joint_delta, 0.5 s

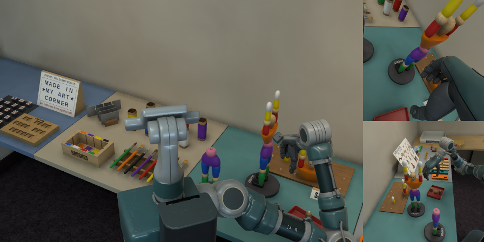R joints -44 51 94 129 86 -102 9, 237 -470 241, 1 3 -100, 98 -22 1, 60, tips 15 9 124, 21 84 126, 4 84 125, -12 85 121, -27 87 110. Torso joints 574. Base. Camera -730 219 1187, 78 -26 -57, -32 -95 -1

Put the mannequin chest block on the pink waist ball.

R493561411327327587549499t500500500i500500500m500500500r500500500l500500500 B500500500
